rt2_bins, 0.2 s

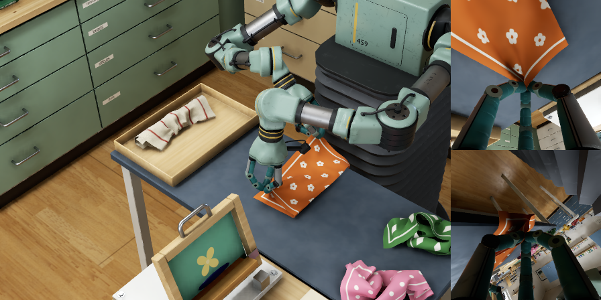R 327 -19 46, 5 75 -66, -15 66 74, 0, tips 0 -9 144, 5 2 143, -5 4 144. L 576 1 47, 19 2 -98, 19 98 5, 0, tips 0 10 144, 5 -3 143, -5 -3 142. Base. Camera 1555 852 1324, -53 -53 -66, -68 73 -5

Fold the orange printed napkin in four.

0 129 123 122 133 132 121 255 128 128 128 128 128 128 128 128 128 129 123 122 131 130 125 255 128 128 128 128 128 128 128 128 128 128 128 128
